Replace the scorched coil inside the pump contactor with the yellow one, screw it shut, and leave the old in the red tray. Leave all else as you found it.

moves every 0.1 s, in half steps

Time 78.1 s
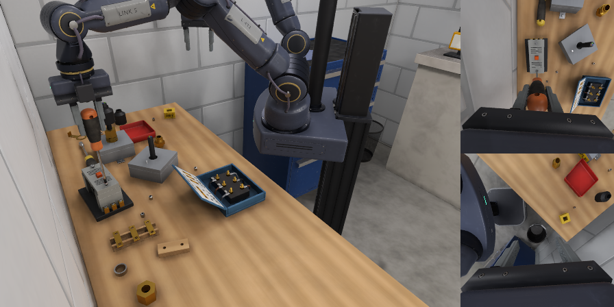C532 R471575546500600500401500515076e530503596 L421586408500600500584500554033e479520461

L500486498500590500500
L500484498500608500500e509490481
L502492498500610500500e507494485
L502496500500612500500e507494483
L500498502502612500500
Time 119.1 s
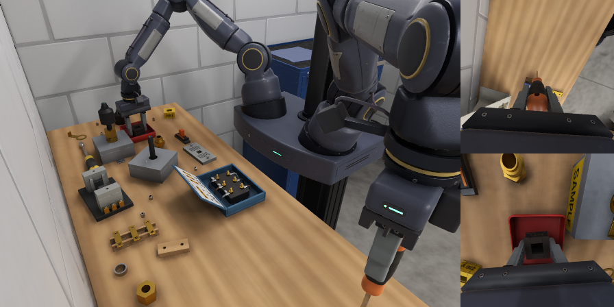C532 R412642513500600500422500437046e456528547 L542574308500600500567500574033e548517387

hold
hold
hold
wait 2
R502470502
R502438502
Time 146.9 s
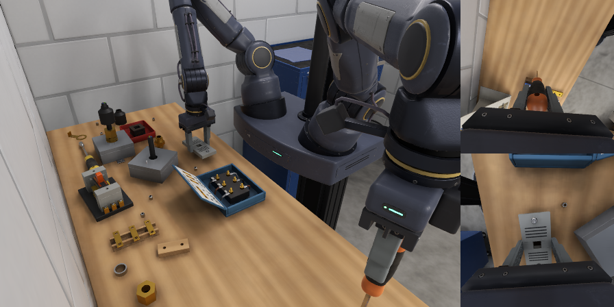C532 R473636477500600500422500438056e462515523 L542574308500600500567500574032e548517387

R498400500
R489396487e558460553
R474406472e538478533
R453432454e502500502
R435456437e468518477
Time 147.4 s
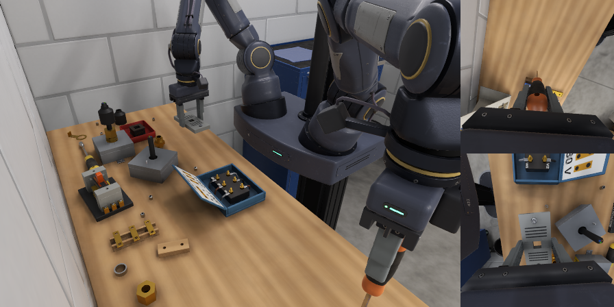C532 R467611471500600500422500438056e474506533 L542574308500600500567500574032e548517387

R425480428e447534458
R421494426e442540447
R421498426e444544444
R423498428e452546442
R421500426e457550439
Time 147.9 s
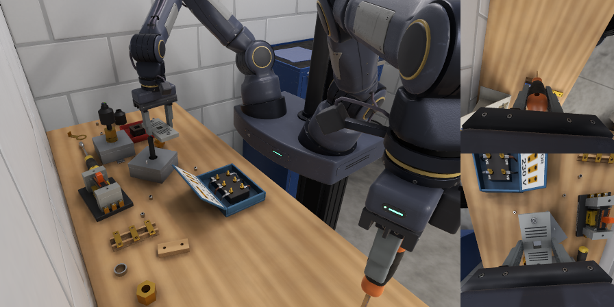C532 R446609451501600500422501438056e460517520 L542574308500600500567500574032e548517387

R422500424e461552433
R423500426e467552431
R421498426498498502500e471556428
R423498428e478560424
R427502432
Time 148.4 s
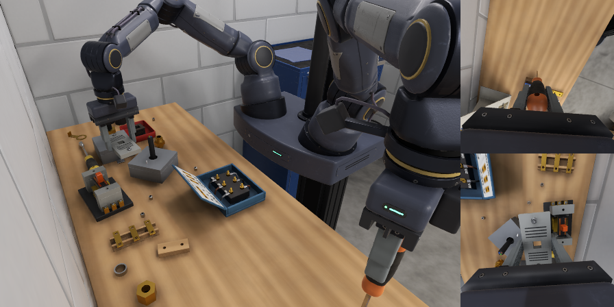C532 R424609430501600500422501437056e451532501 L542574308500600500567500574032e548517387

R438516441500500502500
R448530450
R468542469
R485544489
R494528500
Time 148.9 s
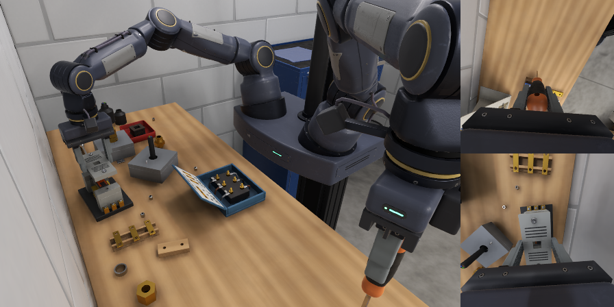C532 R412618418500600500422501437056e450545486 L542574308500600500567500574032e548517387

hold
hold
R502498502
R502500502
R502506502
R500512502
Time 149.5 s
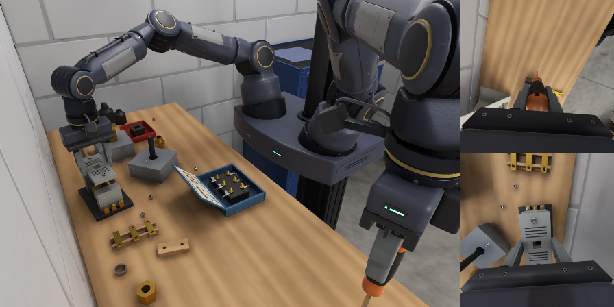C532 R412620418500600500422500437056e450546486 L542574308500600500567500574032e548517387

R500516504
R500516504
R502514502
R502514502
R502510502
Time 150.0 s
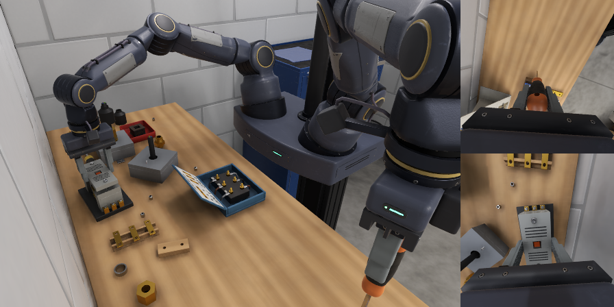C532 R412625418500600500422500437056e449548486 L542574308500600500567500574032e548517387

R502506502
R502504502
R502506502
R502506502
R502504504
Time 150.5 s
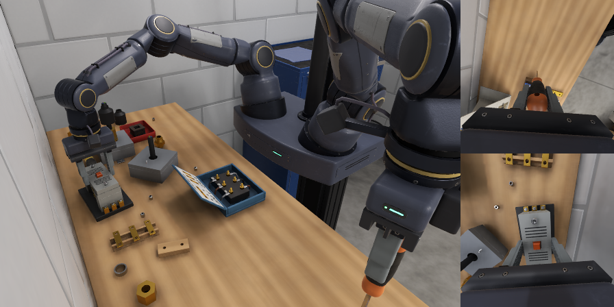C532 R412627418500600500422500437056e449549485 L542574308500600500567500574032e548517387

hold
hold
R500500502
hold
R502500502500500500514
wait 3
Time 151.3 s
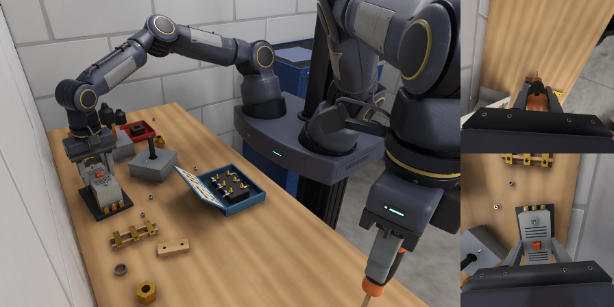C532 R412627418500600500422500437058e449549485 L542574308500600500567500574032e548517387

hold
hold
R500494502
R500470502e502496506
R502444504
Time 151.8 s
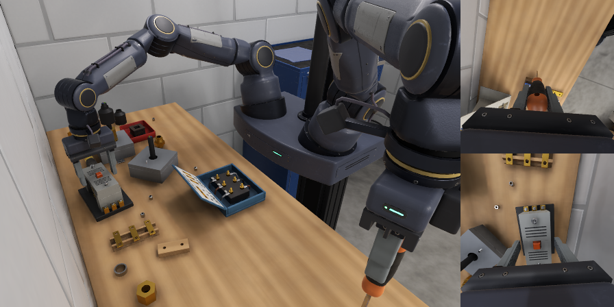C532 R412625418500600500422500437070e449549486 L542574308500600500567500574032e548517387

R509428515
R520428526
R535444545
R547468564
R556486578e506446583
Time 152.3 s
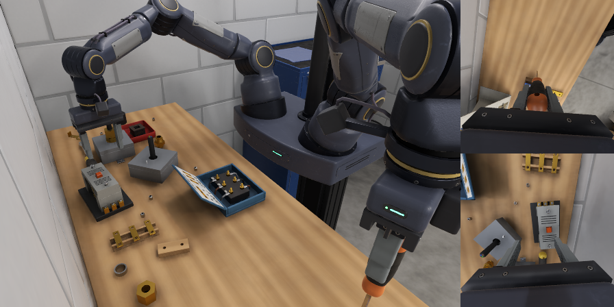C532 R419610427500600500422500437070e451534497 L542574308500600500567500574032e548517387

R563496589e511446589
R567500591e520446584
R569500592e528448578
R569500592e534452575
R566498587e539456567
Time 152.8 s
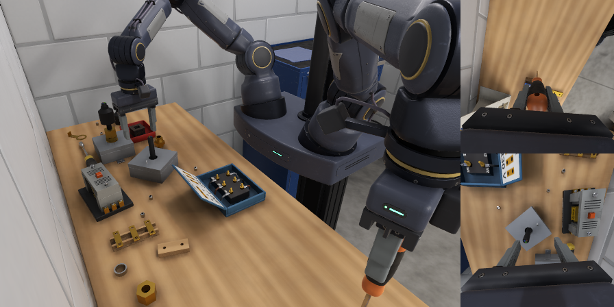C532 R437609451499600500422499437070e458519520 L542574308500600500567500574032e548517387

R553498572e534466553
R538500551
R520500526
R507500509
hold
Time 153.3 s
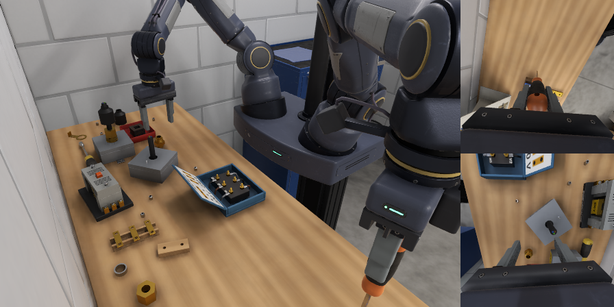C532 R445609462500600500422500437070e464513529 L542574308500600500567500574032e548517387

hold
R500498502
B499499494
B498497484
B498494473
B497492463
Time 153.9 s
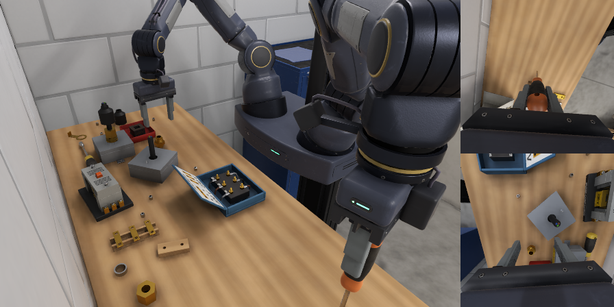C532 R444609469500600500419500441070e466513534 L534574311500600500571500571032e543517389

B495490453
B494488445
B494486438
B493485431
B492484425
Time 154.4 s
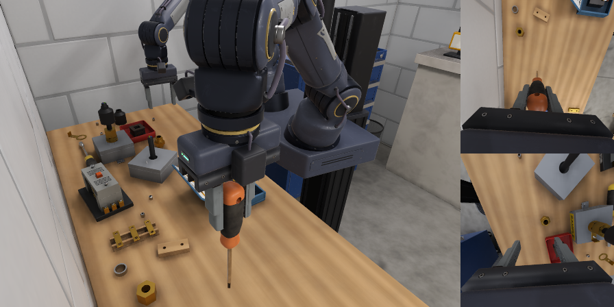C532 R441609503500600500408500460070e477513562 L494574329500600500584500554032e521517403

B492484423
B491484421
B491484422
B492484426
B493485429
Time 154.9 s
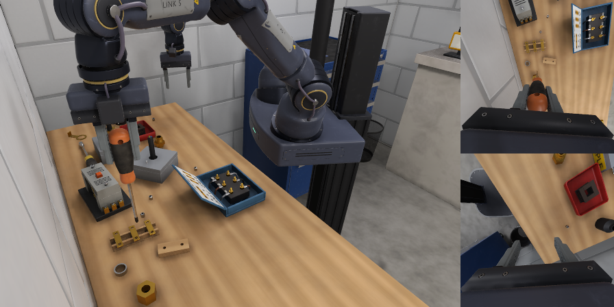C532 R450609547500600500401500488070e501513594 L450574366500600500596500527032e497517429

B493486434
B494487439
B495489449
B496491458
B497494469
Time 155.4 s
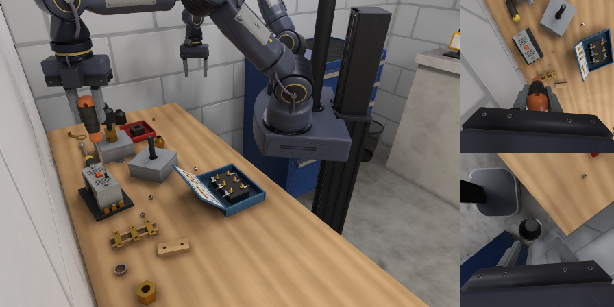C532 R464609577500600500400500509070e524513611 L426574400500600500600500506032e485517451

B498496480
B499498491
hold
hold
hold
